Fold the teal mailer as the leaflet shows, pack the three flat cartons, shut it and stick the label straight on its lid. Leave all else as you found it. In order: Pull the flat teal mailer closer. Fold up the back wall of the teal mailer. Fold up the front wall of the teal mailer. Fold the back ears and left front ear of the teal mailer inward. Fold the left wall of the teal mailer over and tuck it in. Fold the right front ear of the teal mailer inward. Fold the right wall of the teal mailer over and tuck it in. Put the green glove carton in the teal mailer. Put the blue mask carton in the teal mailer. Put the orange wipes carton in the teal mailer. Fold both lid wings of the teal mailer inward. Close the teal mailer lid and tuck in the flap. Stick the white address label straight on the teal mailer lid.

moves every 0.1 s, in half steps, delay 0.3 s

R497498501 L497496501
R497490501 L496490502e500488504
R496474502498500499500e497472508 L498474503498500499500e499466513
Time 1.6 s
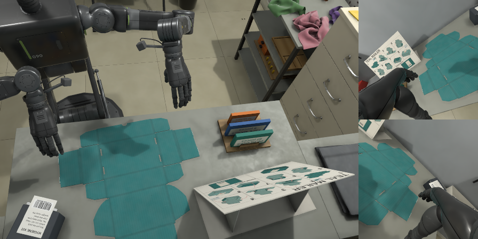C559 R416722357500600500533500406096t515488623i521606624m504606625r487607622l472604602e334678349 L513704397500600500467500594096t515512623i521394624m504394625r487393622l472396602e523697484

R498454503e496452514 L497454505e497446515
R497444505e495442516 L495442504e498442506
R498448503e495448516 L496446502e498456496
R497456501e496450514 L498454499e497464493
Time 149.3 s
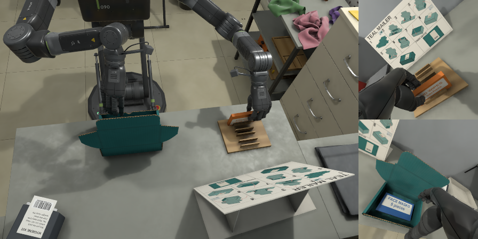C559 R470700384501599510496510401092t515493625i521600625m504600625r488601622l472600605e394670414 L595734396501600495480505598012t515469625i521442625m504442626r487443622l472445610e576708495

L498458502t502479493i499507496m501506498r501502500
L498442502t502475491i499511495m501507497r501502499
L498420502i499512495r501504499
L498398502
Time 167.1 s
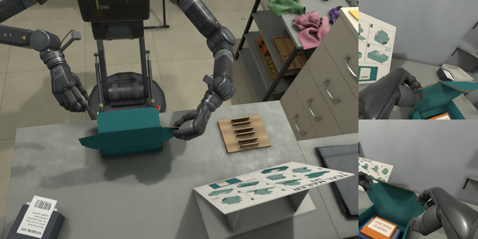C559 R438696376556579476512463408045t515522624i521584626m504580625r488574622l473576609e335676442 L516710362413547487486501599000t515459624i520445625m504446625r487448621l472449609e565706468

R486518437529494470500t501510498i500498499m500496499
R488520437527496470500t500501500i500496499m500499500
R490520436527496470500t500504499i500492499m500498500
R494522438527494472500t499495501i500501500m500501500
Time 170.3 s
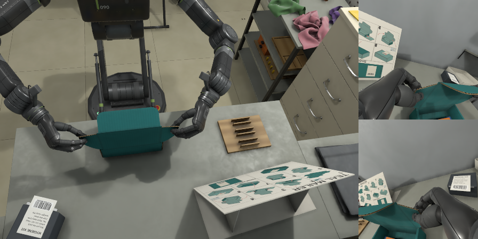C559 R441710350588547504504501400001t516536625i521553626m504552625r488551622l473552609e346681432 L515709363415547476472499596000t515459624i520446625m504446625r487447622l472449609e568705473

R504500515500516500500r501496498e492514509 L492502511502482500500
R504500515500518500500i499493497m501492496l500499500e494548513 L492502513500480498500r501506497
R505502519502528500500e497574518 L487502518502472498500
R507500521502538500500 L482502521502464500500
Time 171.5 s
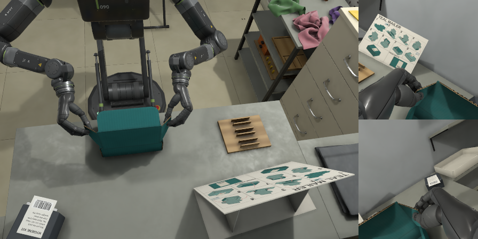C559 R444709359573548451444500417000t515539624i521553625m504552626r487550622l473549609e352699434 L509709370447548430420499561000t515458624i521445626m504446625r488448621l472449609e557721476

R536502518500542500500e596528469 L457502505500458500500e414522454
R533502520500540500500e595522475 L459504505498460500500e418516458
R524508524498528500500i500491496e567524489 L465510515496474499500
R513514533494514499500e537536508 L473516526492486499500t499485494i500511496m500504498
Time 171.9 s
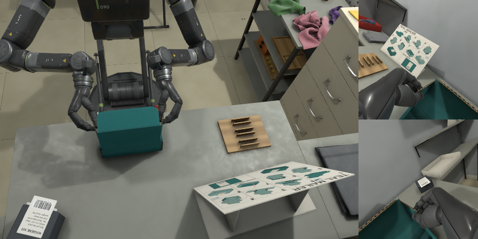C559 R448709362558547434425500434000t516539624i521553625m504551626r488549621l473549609e363703429 L505709372467548419408500538000t516458624i521444626m504445625r488449620l472449609e547726470

R504522539492504499500e512548524 L480522535490496500500
R501526541490500496500e502554535 L482526538490500500500
R499530540490498496500e497556540 L484532538490504498500
R500534538490498498500t499517494i499491497m501492496e497556544 L486536536490504498500
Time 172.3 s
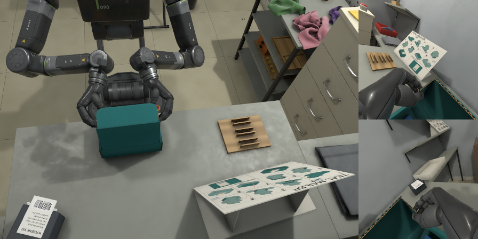C559 R451711366546544423414498448000t516539624i521554625m504552626r488549621l473549609e376709427 L501711375482544412402502521000t516458624i521442626m504445626r488449620l472449609e536729466

R499536532492498499500e496554546 L489540533490504498500r500501500
R499540530490498498500e494552550 L489542531490502498500
R496544526490498498500e491550553 L493544527490502498500
R494540521492498499500e490542549 L496542522492504499500
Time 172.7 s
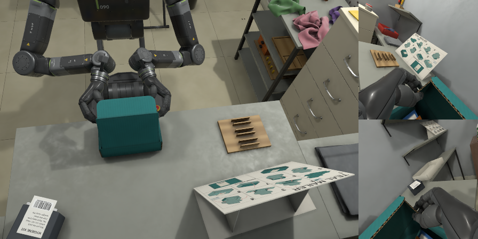C559 R450716373546536419414496449000t516539624i522555625m504553627r488549621l473549609e376719434 L499716382483537409402505520000t516458624i522441626m504444626r488450620l472449609e537734473

R496528513e493526533 L498530514496504499500
R499512506500498500500t502516494i498489496m500490495 Lt500487495i498515495r500499500
Rl495500500
R502506500 L496506501
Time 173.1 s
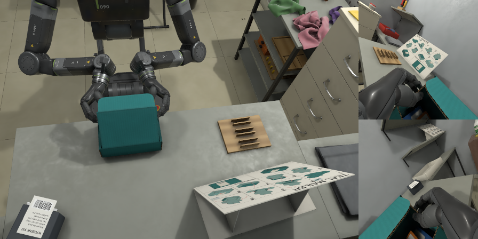C559 R449723378547529417414493449000t514539624i522555626m505553627r488549621l475549609e374729445 L499723386483530406402508520000t515457624i522442626m504444626r488450620l473449609e540737482

Li498512495
Rt503516494l493501501 Lt500494498i499506498m500503499l499500500
L496506501t500501500i501500500m500499500l500499500
Li501499500r500499500
Rt504516494l491502501 Lt500502500i500499500m500498500r500498500l499498500
Lt499502500i499499500m500498500r500497500l499498500
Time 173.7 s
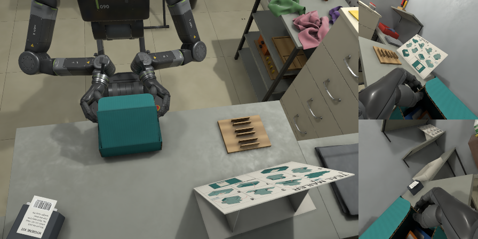C559 R448723378547528416414493449000t514539624i520555625m504553627r488549621l476549609e374729445 L499723386483530406402508520000t515458624i522441626m504443626r488449620l474449609e540737482

Lt500503500i499498500m500497500r500496500l498496500
Lt500510500i499494499m500492499r500491501l497484501
Lt500515500i499487498m500489499r500488501l496480501
Rl491501501 Lt500518500i499484497m500485499r500485501l498484501
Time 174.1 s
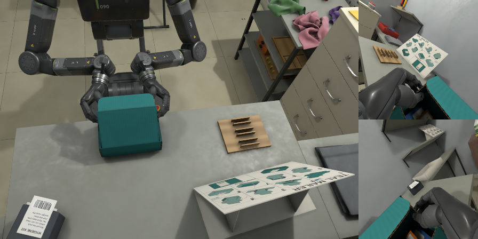C559 R448723378547528416414493449000t515539624i520555626m504553627r488549621l475549609e374729445 L499724387482530406403507521005t515460624i522438627m504441626r488447620l475447608e540737482

Rl499498500 Lt500516500i499488499m500487500r500483501l500486500
Li500495500m500493500r500489500
Rm501490495l505497498 Li500500501r500493500
hold
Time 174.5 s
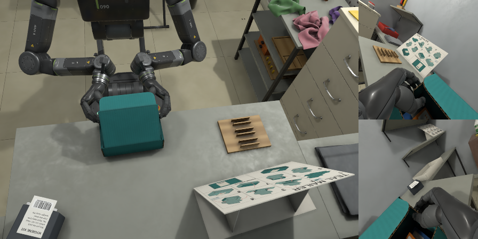C559 R449723378547529417414493449000t515539624i520554625m504552626r488549621l470552610e374729445 L498725387482531407403507521032t515474624i521426625m504429625r488434621l472428609e540737482

Rl501499499
Rl498501500 Lr500499500
hold
hold
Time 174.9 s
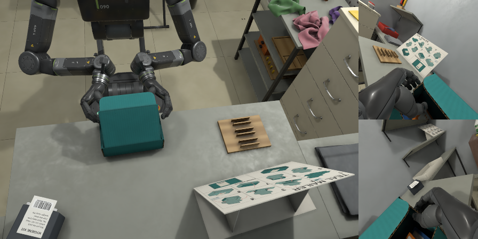C559 R449723378547529417414493449000t516539624i520554625m505552626r488549621l473549609e374729445 L498724387482530407403507521048t515484624i521422625m504422625r488422622l473419609e540737482

hold
L499496516
L495492542
L501490557502502500500
L511488555508508501500e534496530
Rm500490494l498501501 L535488536514516500500e562476528
L552490515522524502500e587454526
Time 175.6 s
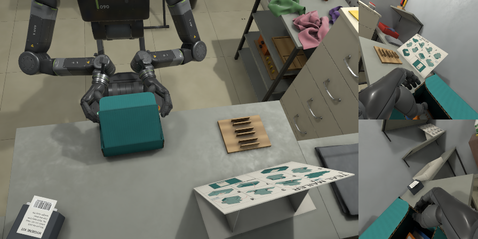C559 R449723378547529417414493449000t516539624i520554625m505552626r488549621l472550609e374729445 L498724390482531407403507521048t515484624i521422625m504422625r488421622l473419609e541738484

L559490498524528500500e595438524
Rl500499500 L557488487522532500500
L544488477517536497500
L530488466513538496500
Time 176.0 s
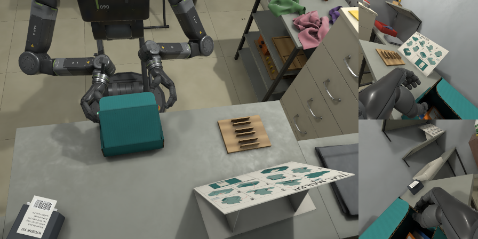C559 R449723378547529417414493449000t515539624i520554625m504552626r488549621l471551610e374730445 L503722398473539412405504531048t515485624i521422625m504422625r488421622l473419609e551734490

L521486457509538495500
L518486454509538495500
L517484456509540493500
L515480460510538491500
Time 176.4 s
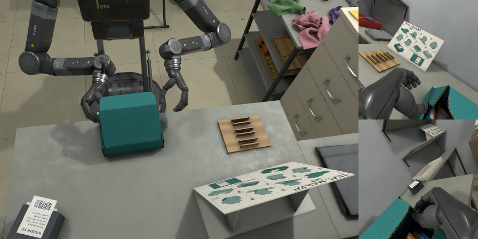C559 R449723378547529417414493449000t516539624i520554625m504552626r488549621l471550610e374729445 L512721394454550426415501553048t515485624i521422625m504422625r488421622l473419609e568720494

L511470467512534488500
L506464475515530482500e520434463
L503456482518528479500
L500456488520526477500
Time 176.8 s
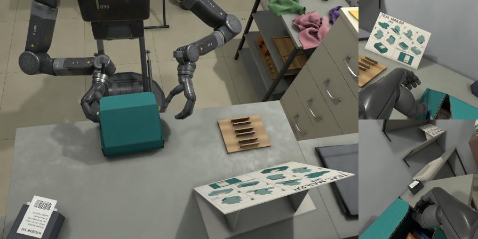C559 R449723378547529417414493449000t516539624i520554625m504552626r488549621l471550610e374729445 L515717385438557446435500576048t515484624i521422625m504422625r488421622l473419609e577705490

L498454489522526475500
L495454491522524475500
L491454490520524475500
Rt501516494m501490495l499499500 L489456492520524475500
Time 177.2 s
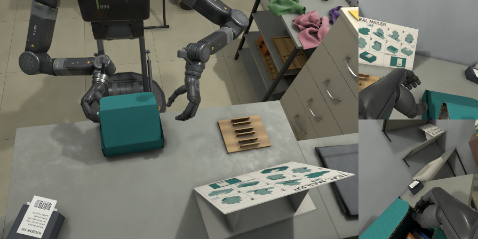C559 R449723378547529417414493449000t516539624i520553625m504552626r488549621l471550610e374729445 L516710382439572466450498587048t515485624i521422625m504422625r488421622l473419609e578693481

L479460494519524473500
L464464496517520470500
L449470500515518468500
L441472500516518466500
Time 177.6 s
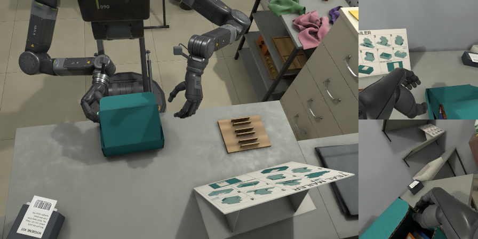C559 R449723378547529417414493449000t515539624i520553625m503552626r488549621l471550610e374729445 L515703381447584485463493593048t515485624i521422625m504422625r488421622l473419609e575688472

L433480503516516466500
L420488503514516466500
L406504505511514469500e428466433
L398518504507512473500
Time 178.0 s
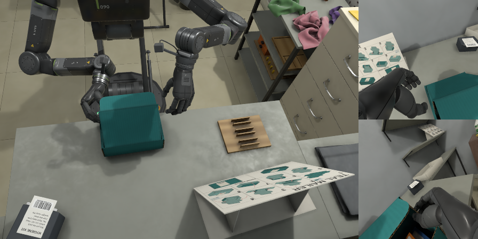C559 R449723378547529417414493449000t515539624i520553625m503551626r488549621l471550610e374729445 L506697382468595503475488596048t515485624i521422625m504422625r488421622l473419609e564678455

L396530503504510476500
L398532504503510480500
L422524503502508486500
L459510503
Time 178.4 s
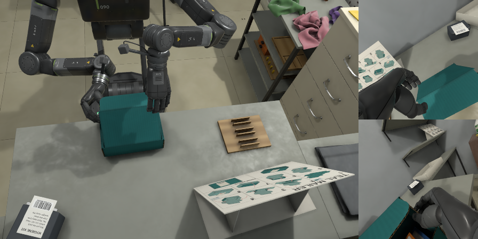C559 R449723378547529417414493449000t515539624i520553625m503551626r488549621l471550610e374730445 L490698382487598512481486597048t515485624i521422625m504422625r488421622l473419609e552673445

hold
hold
hold
hold
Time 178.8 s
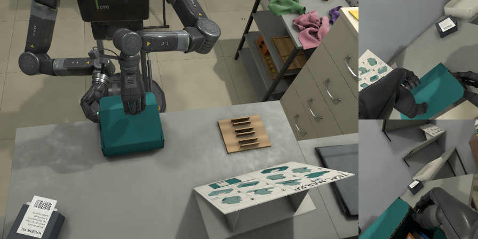C559 R449723378548529417415493449000t515538625i520553625m503551626r488549621l471550610e374730445 L475703383498599514484486598048t515485624i521422625m504422625r488421622l473419609e539673438

hold
L502498502
L504498503
hold
hold
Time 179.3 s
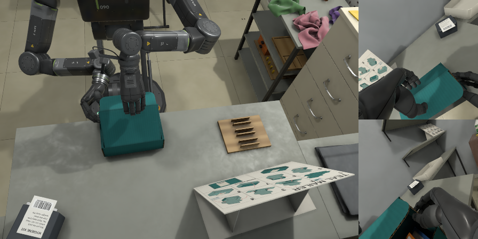C559 R449723378547529417414493449000t515538625i520553625m503551626r488549621l471550610e374730445 L475703383498599514484486598048t515485624i521422625m504422625r488421622l473419609e539673438

hold
R500498502500500500500
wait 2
L500498502
R500498502500500500500
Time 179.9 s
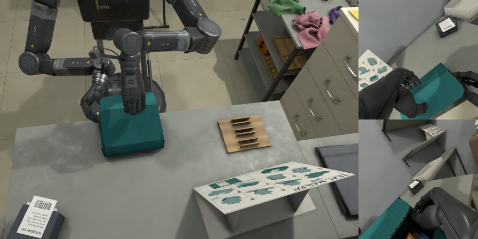C559 R449723378547528417414493449000t515538625i520553625m503551626r488549621l471550610e374730445 L476703383498599514484486598048t515485624i521422625m504422625r488421622l473419609e540673438

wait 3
Rt500516494i500493497m501491495 L502512511500496500500
Rt500507498i500497499m501496498 L505526517500494500500
Rt500499500i500501500m501500500 L506524515500494500500
Rm500501500r500501500l500501500
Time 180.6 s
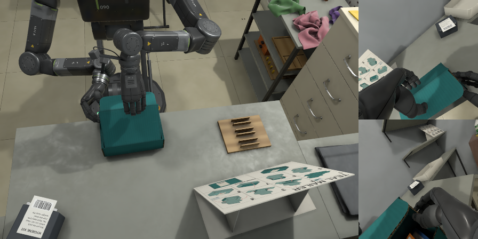C559 R449723378547528416414492449000t515538625i520553625m503551626r488549621l470550610e374730445 L476703383498599514484486598048t515485624i521422625m504422625r488421622l473419609e540673438

Rt500499500i500502500m500502500r500502500l500502500
R499496506t501499500i500503500m500503500r500503500 L502502502
R494498525504500501500t501497500i500504500m500504500r500505500l499505500e500518522
R488500549t501492499i500509500m500512499r500514501l499513500e498536548
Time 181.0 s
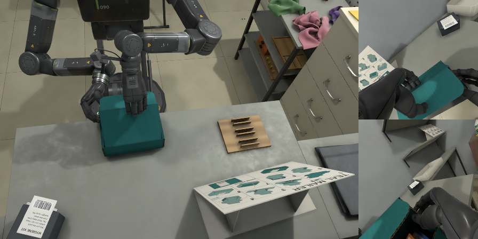C559 R449723378547528417414492449003t514536625i520554625m503553626r488549621l470550610e374730445 L476706385497599513481487597048t515485624i521422625m504421625r488421622l473419609e541676439

R477496555508494503500t500490499i500511500m500512499r500512500l502514500e483534556
R469490542510488504500t500494500m500510500r500509500l501511500
R457488515517482507500r500506500l501507499
R453490492523476508500m501501500l501504499 Lm500502500
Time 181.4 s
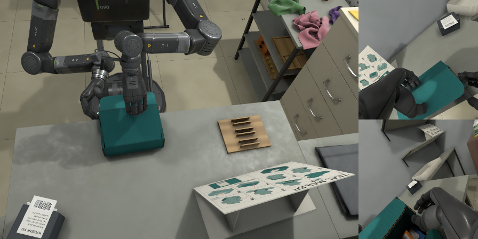C559 R447723386548531418415493447019t515529624i520563625m503563625r488562621l470562610e373735453 L477707385497599513481486597049t515485624i521422625m504421625r488421622l473419609e541676439

R453490478525472510500
R458488473522468512500
R474486461514466514500e428432484
R488486449505464517500e443432478 L501500504
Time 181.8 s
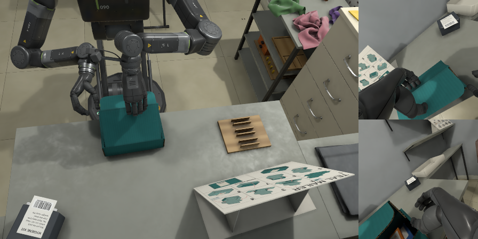C559 R439722387556543430423497436026t515526625i520568625m504567625r488567621l472569609e363731454 L477707385497599513481486597048t515485624i521422625m504422625r488421622l473419609e541676439

R497488443501464516500e459438477 L501502506496500499500
R500488441501464516500e467444478 L500506510494500499500
R502488441499464516500e478446476 L500508512492500499500
R505490442499462518500 L498508512490500498500m499501500
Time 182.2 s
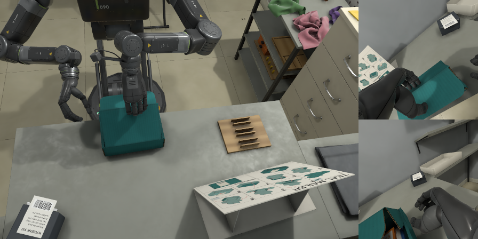C559 R435721377567556450443495418026t515526625i520568625m504567625r488568621l472570609e347716450 L477707385497599512481487597048t515485624i521422625m504422625r488421622l473419609e541676439

R518496442501462516500 L498508512490500498500
R530498442504462515500 L500508512490500498500
R546506443506462515500 L500508510490500498500m500501500
R554508444508462515500 L500508510490500498500
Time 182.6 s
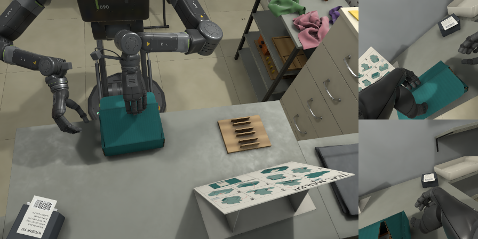C559 R435719367570563466464491407026t515526625i520568625m504567625r488568621l472570609e344708447 L476708386499600507481493598048t515485624i521422625m504422625r488421622l473419609e542677440

R560512445508464515500 L500508510490500498500
R560510445506464515500 L500508510492500499500
R560512445506462515500 L501506508494500499500t499500500m501501500
R562512445508462515500
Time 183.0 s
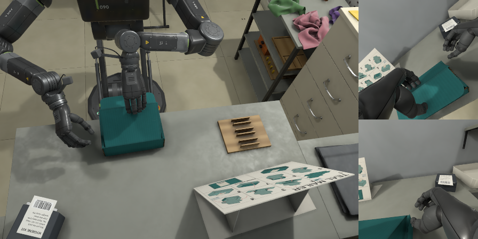C559 R444721356570570488490493401026t515526625i520568625m504567625r488568621l472570609e349700437 L476710387500600500481500598048t515485624i521422625m503422625r488421622l473419609e544678440

R570522457506466515500
R580530473504470513500
R582538493500478510500
R578540507499484508500
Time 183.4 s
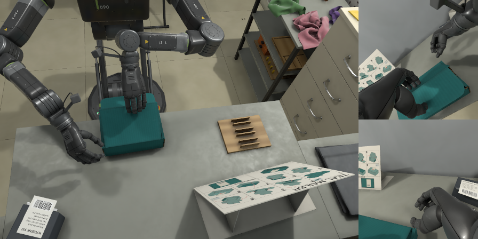C559 R455724346563577509516498401026t515526625i520568625m504567625r488568621l472570609e364694425 L476711388501600496481504598048t515485624i521422625m504422625r488421622l473419609e544679441

R562540516497490508500 L500498502
R545536520497494506500e535508496
R525528520 Lm499500500
R511520520
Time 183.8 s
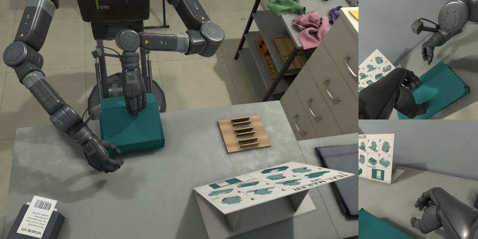C559 R470731344556581518530501405026t515526625i520568625m504567625r488568621l472570609e383694419 L476711388501600496481504598048t515485624i521422625m504422625r488421622l473419609e544679441

R502512514
hold
hold
hold
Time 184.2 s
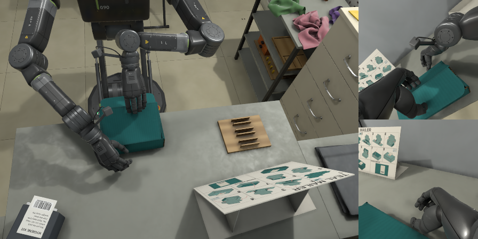C559 R475737348555582518532500405026t515526625i520568625m504567625r488568621l472570609e386696419 L476711388501600497481504598048t515485624i521422625m504422625r488421622l473419609e544679441

hold
Lt501500500
R502498502
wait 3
L499506504487500496500
L499514506471500493500
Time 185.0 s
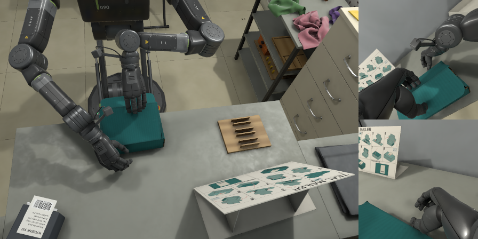C559 R475738348555582518532500405026t515527625i520568625m504567625r488568621l472570609e386697419 L476711388501600497481503598049t515485624i521422625m504422625r488421622l473419609e544679441

L499520506463500492500t500499500
L501522504463500494500e509518510
L502524502466500494500
L502526498472500495500
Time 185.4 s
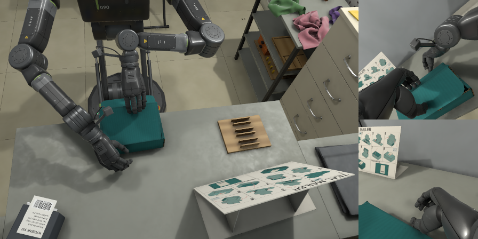C559 R475737348555582518532500405026t515527625i520568625m504567625r488568621l472570609e386697419 L476713388504599484481516597048t515485624i521422625m504422625r488421622l473419609e545680441

L501528494480500497500
L502524490486500498500t500500501
L501524492490500498500
L503526494490500496500
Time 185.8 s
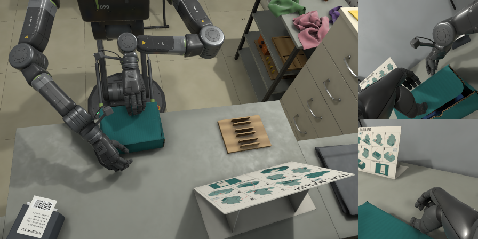C559 R475737348555582518532500405026t515527625i520568625m504567625r488568621l472570609e386696419 L476718387507592463483538591048t515484624i521422625m504422625r488421622l473419609e546685443

Rt499499499 L502528498487498496500
L501528504482498497500t500498500
L498526512484500497500m501500500e497518504
Rt499497500 L500524514490500498500t500497499e500512502
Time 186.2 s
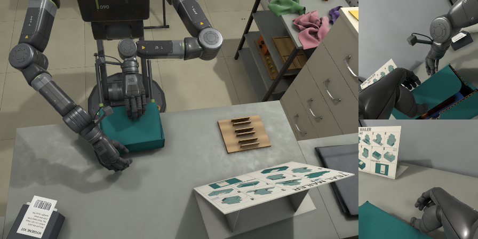C559 R475737348555582518532500405025t515527625i520568625m504567625r488568621l472570609e386696419 L477722385508590457483544588050t515486625i521422625m504422625r488421622l473419609e546688444

L498516510494500499500
Rt500496501 L499508504r500502500l500501500
Lt500492500i500504500m500503500r500505500l500505500
Lt501491500i500505500
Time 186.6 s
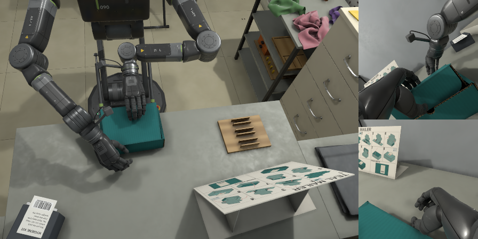C559 R475737348555582518532500405025t515528623i520568625m504567625r488568621l472570609e386697419 L476726387510585449483552584053t515487625i521420625m504420625r488421622l473419609e546692444

Lt501491499r500501500
Rt500497501 Lr500501500
hold
Rt500497501
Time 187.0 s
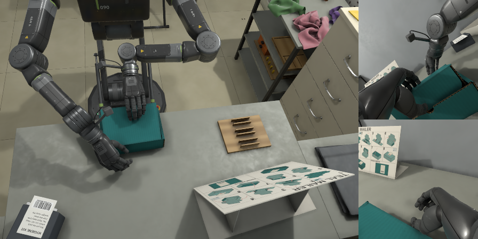C559 R475737348554582518532500405026t515527624i520568625m504567625r488568621l472570609e386696419 L476726387510585448484553583050t515486625i521421626m504421625r488423622l473424609e546692444

R496484499t500490500i501506500m500506500r500506500l500506500 L500502502506500501500t500497500i500502500m500501500r500501500
R489458492t500486500i501509500m500509500r500509500l500509500 L499500504516500503500t500501500i500501500m500501500r500501500
R467438493494502501500t500485499i500507500 L501500504522500504500i500499500m500499500r500499500l500499500
R437438504483508505500t500494499l500504500 L501498504524500504500t500501500i500498500m500498500r500498500l500498500
R410446516476514508500t500502500 L501500504528500505500i500498500m500498500r500497500l500497500
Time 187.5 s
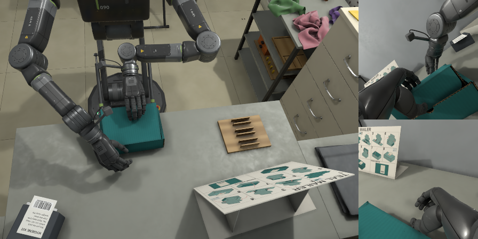C559 R474734347554582519532500405038t515519625i521573625m504572625r488573621l472575609e385695419 L476726387509587452483549585052t515487624i521420626m504420625r488423622l473424609e546691444

R399448524472516510500t500505500e388476530 L500502502534500506500r500498500
R401454524472516510500 L500504502539500506500
R406458519470516509500 L502504502541500509500
R419472511470516511500 L501510504537500508500
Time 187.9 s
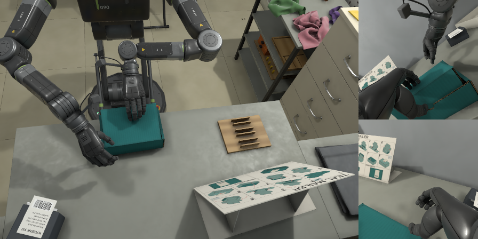C559 R458724348551586502524488404046t515515624i521576625m504576625r488576621l472579609e367691422 L476726388507594468482533593056t515488624i521418626m504417625r488420622l473421609e546689444

R435484499468518511500 L501514504531500507500m500502500
R451496492468518511500 L499520504523500506500m500503500e495498495
R460502483468520511500 L501522504515500505500m500504500
R467506478468520511500 L502518502508500501500i500501500m500504500
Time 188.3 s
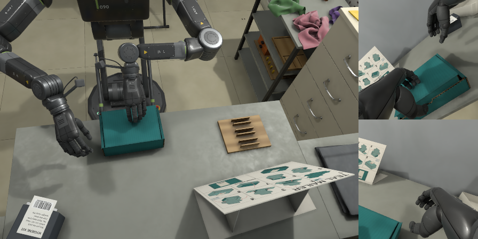C559 R441718349543587478515469406044t515517624i521576625m504576625r488576621l472579609e353690430 L476728389502600492481508598057t515488624i521417626m504415625r488420622l473421609e546688443

R469508479468520511500
R469510479467520513500e506534511 L502498502
R469510477467520513500e508534511 L504478503
R469508477468520511500e513536510 L510458491504504501500
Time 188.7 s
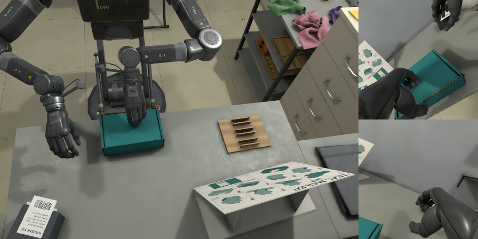C559 R433719345532582454505449414044t515517624i521576625m504576625r488577621l472579609e351697433 L476731390500600499481501598055t515488624i521418625m504418625r488420622l473421609e545688443

R469508479468522511500e514540512 L521446471504510501500t500501500m500499500r500498500l500496500
R469510479468522511500 L532450453506514501500l500495500
R469510477468520511500 L540458442506518503500
R467512476467520513500 L543464436506520503500t500499500l500498500
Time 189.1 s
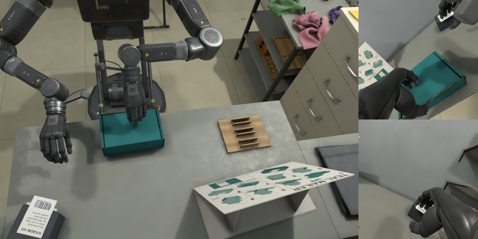C559 R426721339518572433499432427044t515517624i521576625m504576625r488577621l472579609e353704436 L477725387500600501484499599055t515488624i521418626m504419625r488419622l473420609e546684443

R470512475466520513500 L546464432506522503500
R469518467468520511500 L535470447504518501500
R467524452472518508500 L518484475
R471532443481512507500
